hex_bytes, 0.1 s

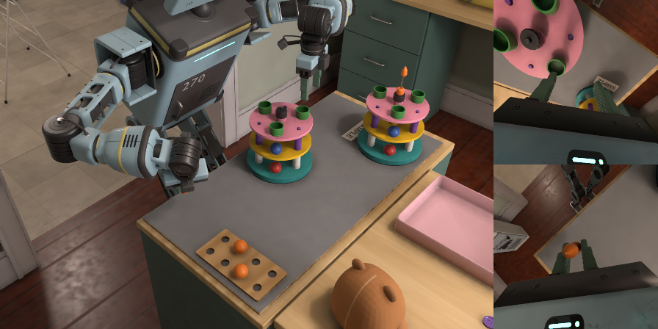R -179 932 1009, -13 89 44, 96 0 28, 21. L 174 786 1260, 2 100 -1, 50 0 87, 70. Base. Camera 1022, -1 65 76, 100 1 0

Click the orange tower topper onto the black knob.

8978D4792800800800FF97F391279C8098087F25D7800800800
